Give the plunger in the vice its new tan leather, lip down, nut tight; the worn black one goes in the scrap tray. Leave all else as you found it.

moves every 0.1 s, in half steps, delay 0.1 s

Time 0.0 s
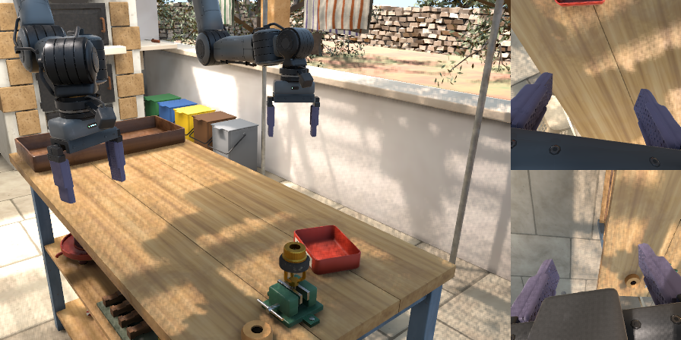C521 R431585434505600501558496582094e385534511 L523587524499600491400499495094e470543601

hold
B500500502
B500500508
B500500517
B500500525
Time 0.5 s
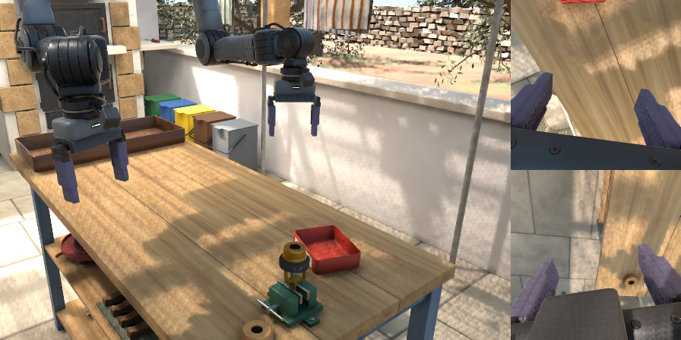C521 R433585435505600501556496583094e385534511 L524587526500600491400499494094e470543602

B500500533
B500500541
B500500548
B500500554
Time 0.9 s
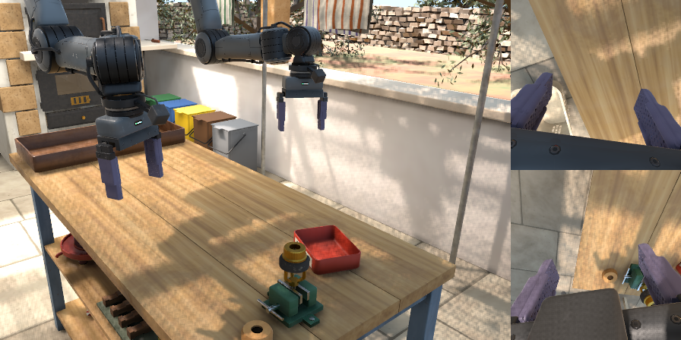C521 R454585440505600502545496589094e397534510 L532587543501600491402499481094e469543611

B500500560
B500500566
B500500571
B500500574
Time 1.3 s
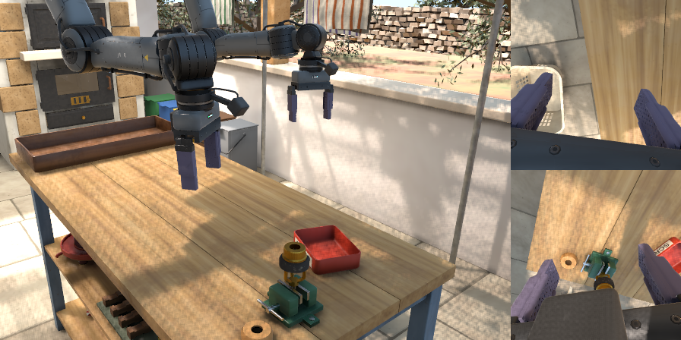C521 R484585454504600503526496596094e414534511 L540587570502600491408499462094e464543624

B500500577
B500500580
B500500581
B500500581
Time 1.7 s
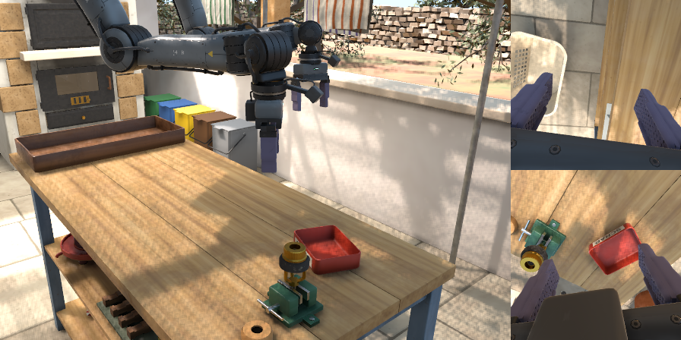C521 R516585478503600503502496600094e435534516 L542587604505600492420499441094e456543639

B500500581
B500500580
B500500578
B500500575
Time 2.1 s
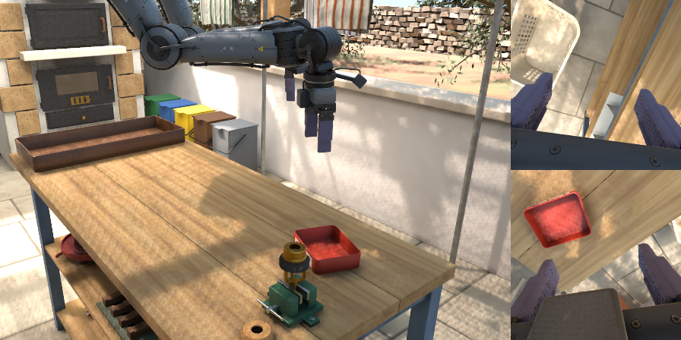C521 R538585506503600504481496598094e449534524 L537587635506600493434499425094e447543648

B500500572
B500500567
B500500562
B500500556
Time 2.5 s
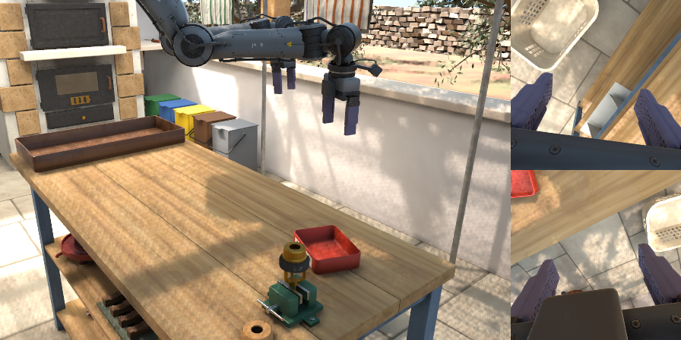C521 R556585541502600505458496591094e466534540 L524587666508600495454499411094e431543659

B500500549
B500500542
B500500535
B500500528
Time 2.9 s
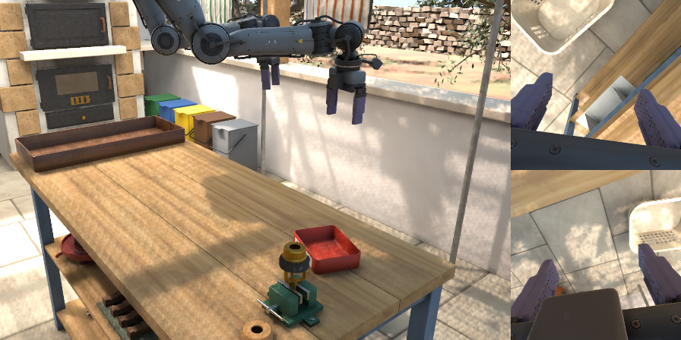C521 R561585562501600505446496584094e473534549 L513587682508600496466499406094e422543662

B500500519
B500500511
hold
hold
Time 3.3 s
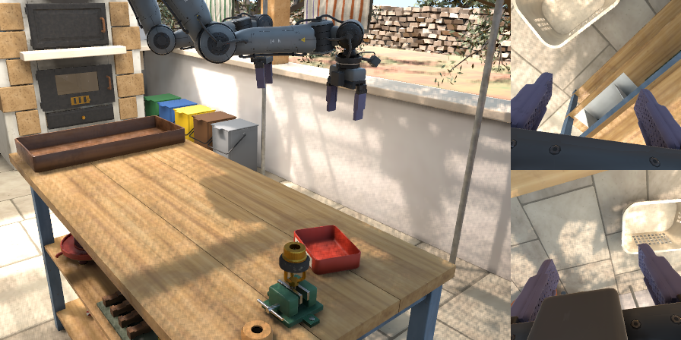C521 R563585569501600505443497582094e475534552 L510587686508600496470499405094e420543663

hold
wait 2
R502500499
R505502492496496498500
R515504479491490494500
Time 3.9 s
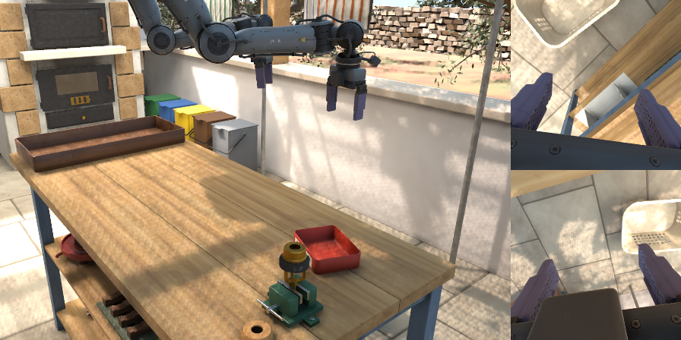C521 R563585568501600505443496582094e475534552 L510587686508600496470499405094e420543663

R524506460486482490500
R537504443480474484500
R547506429474466481500
R556506418468456480500
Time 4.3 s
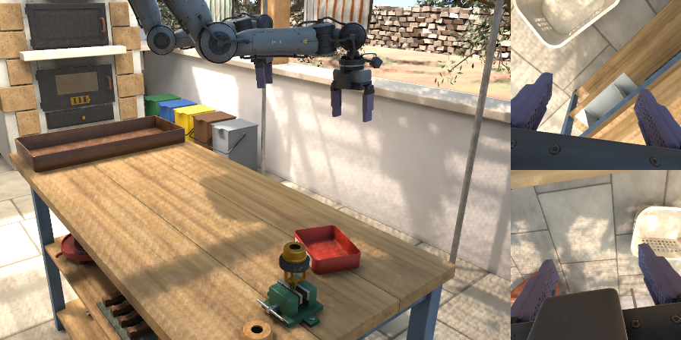C521 R568586560509600495433509574094e476534547 L510587686508600496470499405094e420543663

R564502408463448479500
R565500403460440478500e503494424
R564502401455432482500e501490413
R560504401452424486500e500484412
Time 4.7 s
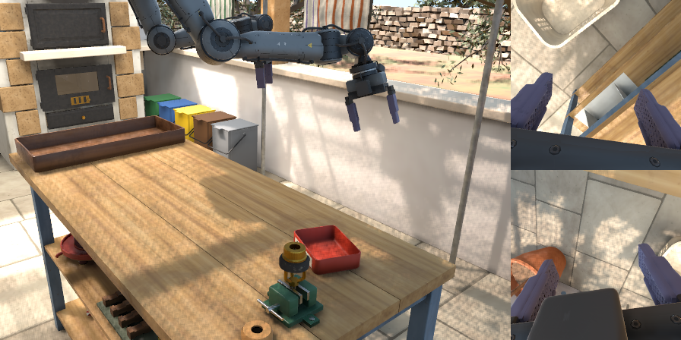C521 R583587538532591473413540530094e478532529 L510587686508600496470499405094e420543663

R553506406451418491500e499478410
R540512407451416498500e497472407
R520522406454414506500e494466403
R496534402457416514500e490458404
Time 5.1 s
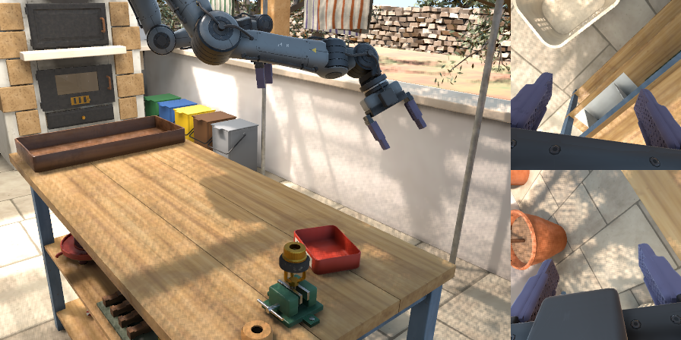C521 R593589517554578469418541459094e478526509 L510587686508600496470499405094e420543663

R469544394464420521500e484452406
R443550387471426529500e479446409
R418548377476432532500e478442412
R398540373482440538500e479438420
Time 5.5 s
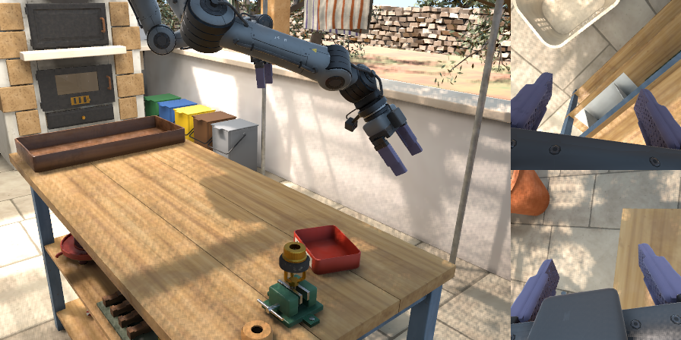C521 R585598494556581481453512412094e474514489 L510587686508600496470499405094e420543663

R382530369487446542500e480434429
R373514370492456543500e481434438
R365500373498470542500e478436445
R363488381503484538500e478438452
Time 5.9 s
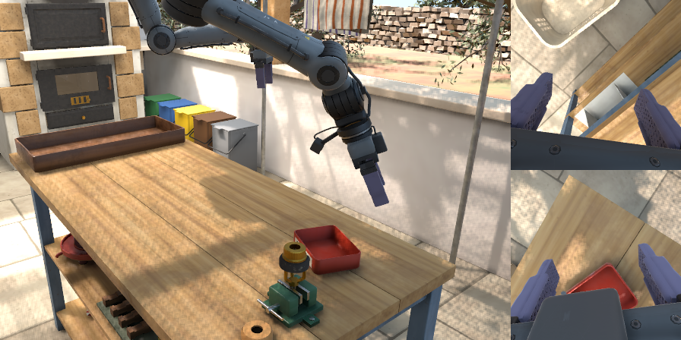C521 R559603465534594491488495401094e469500475 L510587686508600496470499405094e420543663

R367478391508496535500e479440461
R380470406510506530500
R398464423507508526500
R417464442507508522500
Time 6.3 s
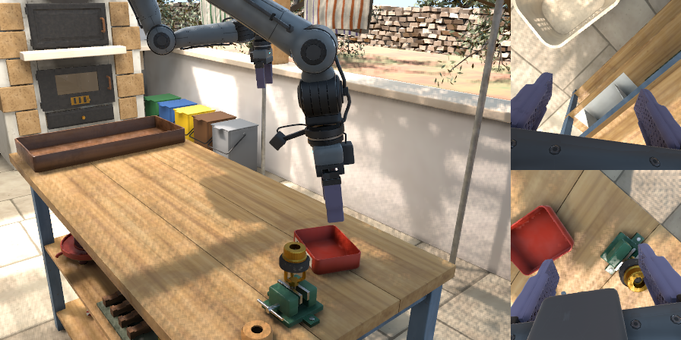C521 R531598443511599497491498400094e464488467 L510587686508600496470499405094e420543663

R438468459505508516500
R458478472502506511500
R477488486502502506500
hold
